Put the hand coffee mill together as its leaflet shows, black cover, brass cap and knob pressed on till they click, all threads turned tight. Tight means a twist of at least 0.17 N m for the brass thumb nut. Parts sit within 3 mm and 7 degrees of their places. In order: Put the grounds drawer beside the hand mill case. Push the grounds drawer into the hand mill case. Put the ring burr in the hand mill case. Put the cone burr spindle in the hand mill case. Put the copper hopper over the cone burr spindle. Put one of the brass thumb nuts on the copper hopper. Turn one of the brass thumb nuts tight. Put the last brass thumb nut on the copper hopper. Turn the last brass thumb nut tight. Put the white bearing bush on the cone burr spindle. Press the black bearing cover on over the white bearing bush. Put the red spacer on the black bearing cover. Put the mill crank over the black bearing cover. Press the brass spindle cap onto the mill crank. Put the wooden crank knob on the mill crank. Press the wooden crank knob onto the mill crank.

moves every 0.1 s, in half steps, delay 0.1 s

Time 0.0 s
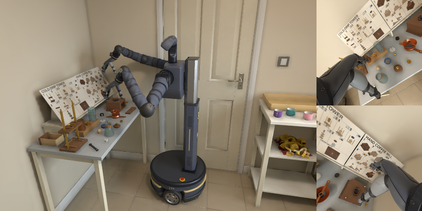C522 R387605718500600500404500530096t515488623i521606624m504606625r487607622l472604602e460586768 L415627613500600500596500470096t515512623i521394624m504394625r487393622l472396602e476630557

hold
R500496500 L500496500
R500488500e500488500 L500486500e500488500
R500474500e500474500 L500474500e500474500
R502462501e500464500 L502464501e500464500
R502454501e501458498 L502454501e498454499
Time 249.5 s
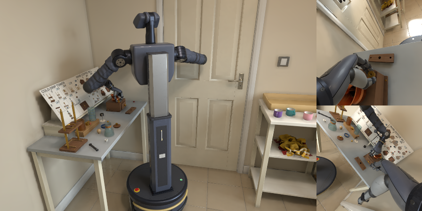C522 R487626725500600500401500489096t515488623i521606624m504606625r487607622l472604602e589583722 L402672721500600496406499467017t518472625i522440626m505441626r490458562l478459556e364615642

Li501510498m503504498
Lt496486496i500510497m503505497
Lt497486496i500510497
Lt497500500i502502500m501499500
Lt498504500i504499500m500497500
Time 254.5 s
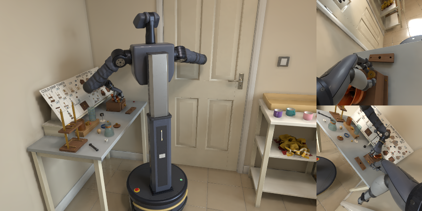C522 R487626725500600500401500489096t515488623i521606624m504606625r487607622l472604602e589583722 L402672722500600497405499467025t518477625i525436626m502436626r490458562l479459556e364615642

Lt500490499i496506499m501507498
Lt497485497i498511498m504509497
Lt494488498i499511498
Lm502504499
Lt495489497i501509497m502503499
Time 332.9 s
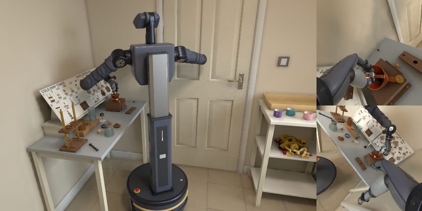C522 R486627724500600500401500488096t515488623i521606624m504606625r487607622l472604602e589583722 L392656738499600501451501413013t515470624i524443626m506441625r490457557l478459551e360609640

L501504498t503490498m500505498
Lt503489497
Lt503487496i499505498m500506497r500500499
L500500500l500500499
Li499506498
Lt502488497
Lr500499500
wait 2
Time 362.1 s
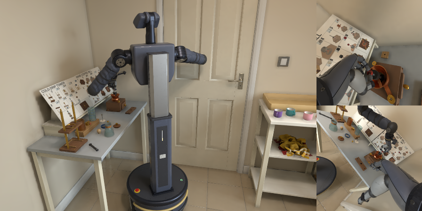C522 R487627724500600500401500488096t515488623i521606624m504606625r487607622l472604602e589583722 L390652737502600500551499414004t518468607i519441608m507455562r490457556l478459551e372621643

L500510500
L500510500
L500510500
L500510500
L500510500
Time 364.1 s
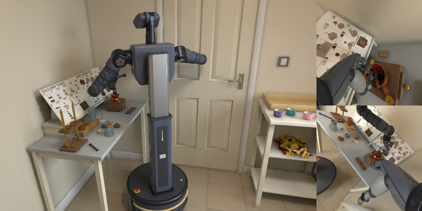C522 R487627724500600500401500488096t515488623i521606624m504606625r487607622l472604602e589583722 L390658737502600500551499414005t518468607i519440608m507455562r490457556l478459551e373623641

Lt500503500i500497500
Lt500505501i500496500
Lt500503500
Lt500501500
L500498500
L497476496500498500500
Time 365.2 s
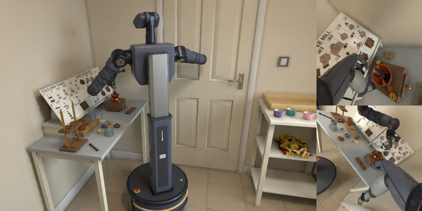C522 R487627724500600500401500488096t515488623i521606624m504606625r487607622l472604602e589583722 L388645734501600500561499421012t518472607i518435608m507456567r490459560l478460553e371621643

L468504449499466502500m500500505r500499503l500500503
L473526454499466502500r500500502l500500502
L479538464497470501500m500500502r500500502l500500502
L486540475497476501500i499500500
L493526487499484502500
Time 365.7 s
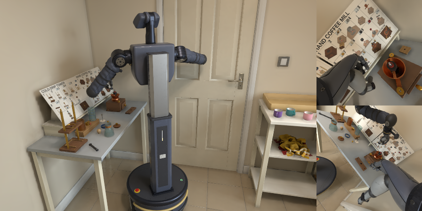C522 R486626724500600500401500488096t515488623i521606624m504606625r487607622l472604602e589583722 L381647722500600500582500443011t517471607i518435608m506456574r490459565l478460558e372623636

L498510495
Lr500501501
hold
hold
B498500505
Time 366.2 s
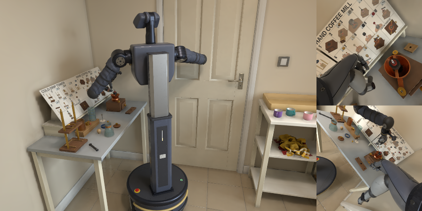C522 R487627724500600500401500488096t515488623i521606624m504606625r487607622l472604602e589583722 L380650720500600500586500449011t517471607i517435608m506457574r490460566l478460559e373624634

B494500514
B488500526
L498498495 B483499538
R498498495 B478499548
L498500495 B474499556
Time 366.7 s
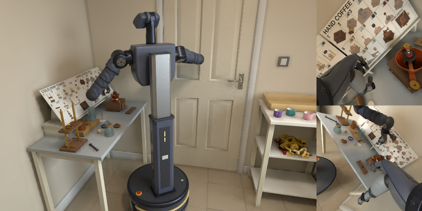C522 R480627718500600500402500479096t515488623i521606624m504606625r487607622l472604602e584583725 L374650704500600499590500457011t517471607i517435608m506457574r490460566l478460559e375624622

B471498564
B469498571
R499498497 L499498497 B466498574
Le494494499 B465497576
B465497578
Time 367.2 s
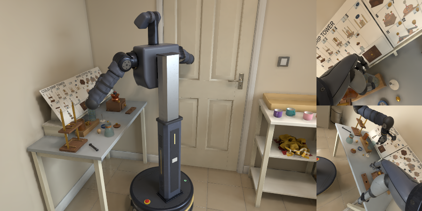C522 R466627701500600500409500458096t515488623i521606624m504606625r487607622l472604602e564583731 L366651663500600499598500479011t517471607i517435608m506457574r490460566l478460559e386624580

B465497575
B466498571
B469498568
B472498562
B475498555
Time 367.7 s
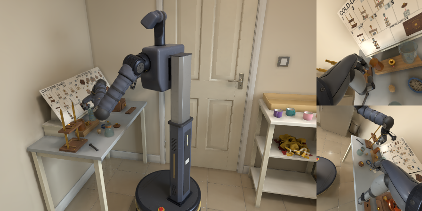C522 R454626672500600500427500432096t515488623i521606624m504606625r487607622l472604602e540583732 L370650606500600500600500510011t517471607i517435608m506457574r490460566l478460559e412623536

R499502502 L498502504 B479499544
B484499534
L500500504 B489499523
R500500504 L500500504 B495499512
R500500504
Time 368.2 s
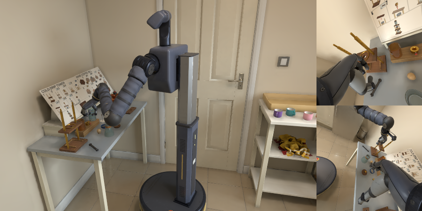C522 R452626659500600500437500423096t515488623i521606624m504606625r487607622l472604602e527583729 L378650582500600500597500523011t517471607i517435608m506457574r490460566l478460559e431623516

L498500504
hold
hold
hold
L500500500
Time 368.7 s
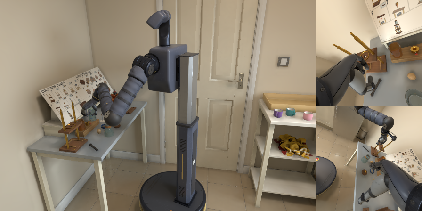C522 R452626660500600500437500423096t515488623i521606624m504606625r487607622l472604602e527583729 L378650583500600499597500523011t517471607i517435608m506457574r490460566l478460559e432624516

hold
hold
hold
L502504496500498500500t500501500 B500500500
L504522484500490500500t500502500i500498500
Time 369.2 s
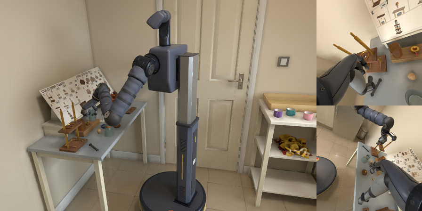C522 R452626660500600500437500423096t515488623i521606624m504606625r487607622l472604602e527583729 L378651583500600499597500523011t517471607i517435608m506457574r490460566l478460559e432624516

L507546470500480500500
L510562460500472500500
L513568455500468500500
L512572452500468500500
L512574452500468500500e537512490
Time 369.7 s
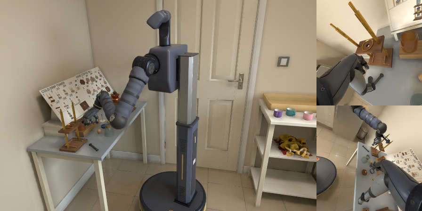C522 R452626660500600500437500423096t515488623i521606624m504606625r487607622l472604602e527583729 L380665573500600500590500545013t517473607i517433608m506457574r490460566l478460559e439627514

L514574453500468500500e533512493
L512574457499468502500e532514499
L509568466499476502500
L504556480500486500500
L503532490
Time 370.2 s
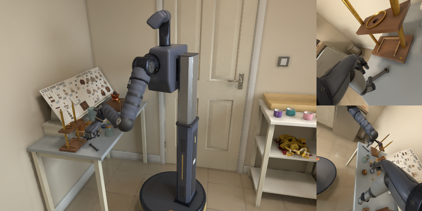C522 R452626660500600500437500423096t515488623i521606624m504606625r487607622l472604602e527583729 L383685562500600500575500566013t517473607i517433608m506457574r490460566l478460559e448630513

L501512498500498500500
L500502500
hold
hold
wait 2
L499522502
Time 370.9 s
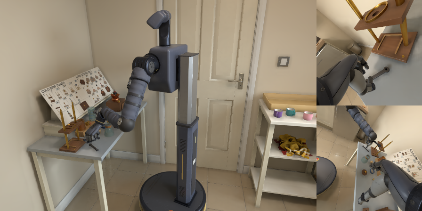C522 R452626660500600500437500423096t515488623i521606624m504606625r487607622l472604602e527583729 L383687562500600500574500568013t517473607i517433608m506457574r490460566l478460559e450631513

L499546506
L500552504
L499544502
L500526500
L500508500
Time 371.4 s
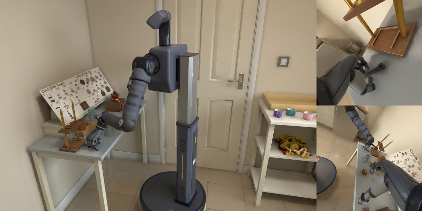C522 R452626660500600500437500423096t515488623i521606624m504606625r487607622l472604602e527583729 L383698562500600500574500567013t517473607i517433608m506457574r490460566l478460559e451633517

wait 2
L500500500
L500502500
L500504500
L500504500
Lt501495500i501506500
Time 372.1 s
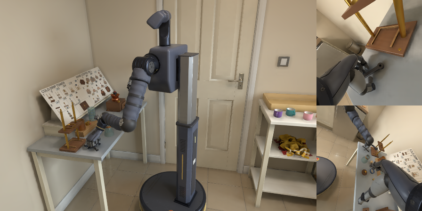C522 R452626660500600500437500423096t515488623i521606624m504606625r487607622l472604602e527583729 L383699562500600500574500568013t517473607i517433608m506457574r490460566l478460559e451634517

L500502500
Li500506500
Li500505500
Li500505500
Lt500498500i501505500
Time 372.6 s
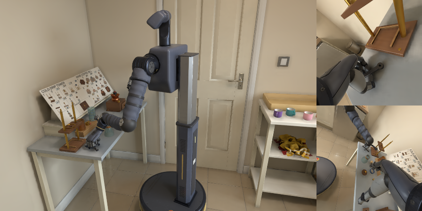C522 R452626660500600500437500423096t515488623i521606624m504606625r487607622l472604602e527583729 L383699562500600500574500568005t518468607i518439608m506457574r490460566l478460559e451634517

Lt500497500i501505500
Li500501500
Lt500495497i501505497m500500499r500500498
Lt501490493i502510493m500500497r500500497l500500498
L500502500t502486491i503515490r500500497l501500497
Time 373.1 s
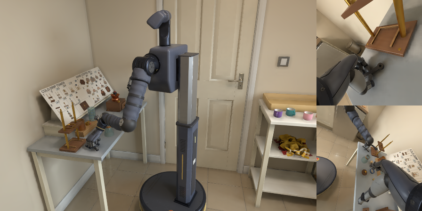C522 R452626660500600500437500423096t515488623i521606624m504606625r487607622l472604602e527583729 L383699562500600500574500568001t518466607i519443608m506457574r490460565l478460559e451634517

L500502500m500500497r500500497
Lt501485492m500500497r500500497l501499498
L500504500i503515491m500500497r500500497l500500498
Lm500500497r500500497l500500498
hold
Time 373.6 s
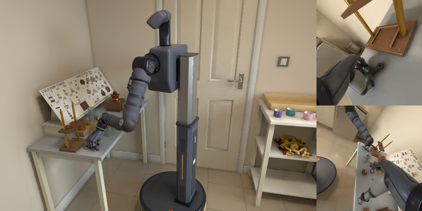C522 R452626660500600500437500423096t515488623i521606624m504606625r487607622l472604602e527583729 L383699563500600500574500567001t518466606i518443608m506456569r490460561l479460555e451634517

Lm500500497r500499497l500499498
hold
Lm500500497l500499498
Lm500499497r499499499l500499498
hold
L500496500500500500500
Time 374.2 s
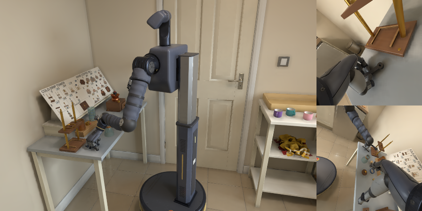C522 R452626660500600500437500423096t515488623i521606624m504606625r487607622l472604602e527583729 L383699563500600500574500568001t518466606i518443608m506456564r490459557l478459552e451634518

L501490498r500499499
L501482498
L500478500
L500476500
L500476500
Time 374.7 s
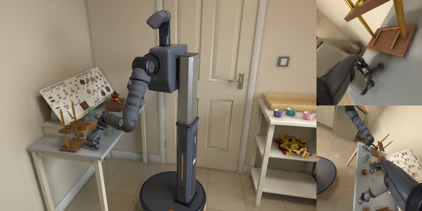C522 R452626660500600500437500423096t515488623i521606624m504606625r487607622l472604602e527583729 L383697562500600500574500567001t518466606i518443608m506455563r490458556l478458551e451633517

L500482500
hold
hold
hold
L501480507500512500500
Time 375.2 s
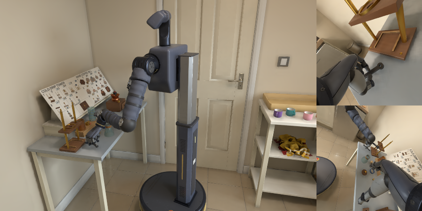C522 R452626660500600500437500423096t515488623i521606624m504606625r487607622l472604602e527583729 L383693562500600500574500568001t518466606i518443608m506455563r490458556l478458551e451633516

L501460514500524500500
L501456519500530500500
L502460522500534500500
L501462523500538500500e480474469
L503462524501538498500e478472470
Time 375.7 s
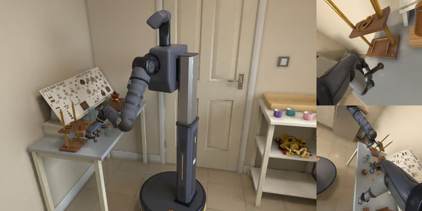C522 R452626660500600500437500423096t515488623i521606624m504606625r487607622l472604602e527583729 L383683567500600500588500547001t518466606i518443608m506455563r490458556l478458551e449629511

L501462523501538498500e480472473
L503464524500538500500e482474474
L503464524500538500500e481472476
L501464523500538500500e480472478
L501464523502536501500e477470479
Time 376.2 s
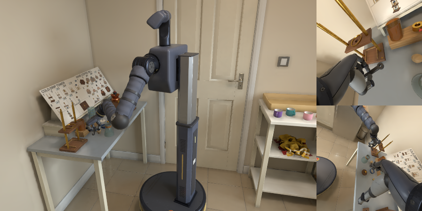C522 R452626660500600500437500423096t515488623i521606624m504606625r487607622l472604602e527583729 L384673574500600500599500512001t518466606i518443608m506455563r490458556l478458551e443622503

L501464523503536499500
L501464523501538498500
L501464523500538500500
L503464524500538500500
L503464524500538500500
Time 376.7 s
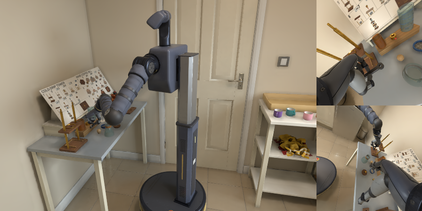C522 R452626660500600500437500423096t515488623i521606624m504606625r487607622l472604602e527583729 L384664580500600500597500477001t518466606i518443608m506455563r490458556l478458551e437614498

L501464523502538501500
L501464523503536499500
L501464523501536498500
L501464523500538500500
L501464523500538500500
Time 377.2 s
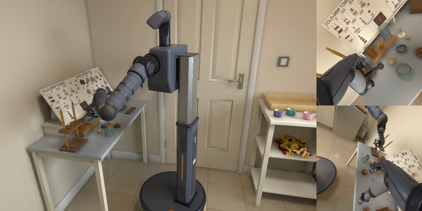C522 R452626660500600500437500423096t515488623i521606624m504606625r487607622l472604602e527583729 L385654587500600500583500445001t518466606i518443608m506455563r490458556l478458551e431606496

L503464524500538500500
L501464523500538500500
L501464523501536498500
L501464523501536498500
L503464524500538500500
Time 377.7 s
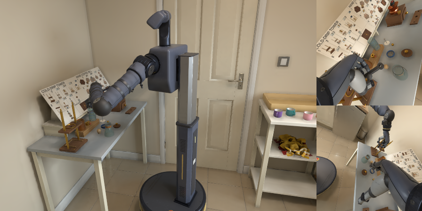C522 R452626660500600500437500423096t515488623i521606624m504606625r487607622l472604602e527583729 L385644593500600500559500419001t518466606i518443608m506455563r490458556l478458551e424599497

L503464524500538500500
L503464524501538498500
L501464523501538498500
L501464523502536501500
L502468522502532501500
